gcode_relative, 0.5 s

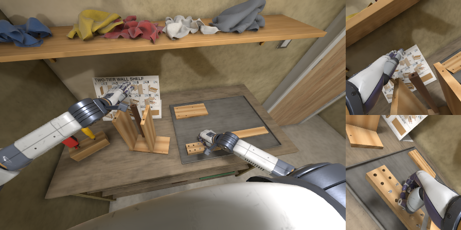R 397 -275 35, 1 0 -100, 96 27 1, 0, tips 17 35 107, 19 55 108, 6 43 74, -10 40 66, -22 39 59. L 564 93 305, 30 -25 -92, -92 19 -35, 29, tips 56 -104 74, 27 -144 97, 4 -153 102, -18 -145 97, -40 -123 85. Base. Head -14 52. Camera 123 -18 736, 60 -15 -79, -24 -97 0

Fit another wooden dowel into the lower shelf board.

T1 G91 G1 X0.0 Y-0.4 Z9.9
T1 M100 (thumb) 0.0 4.5 -0.5
T1 M100 (index) 0.8 -3.7 -0.9
T1 M100 (middle) -0.3 0.5 -6.0
T1 M100 (ring) 0.1 -0.1 -5.3
T1 M100 (little) 0.3 0.9 -4.5
T2 G91 G1 X-0.1 Y-1.0 Z-13.3 A0.0 B0.0 C0.0 S29.4
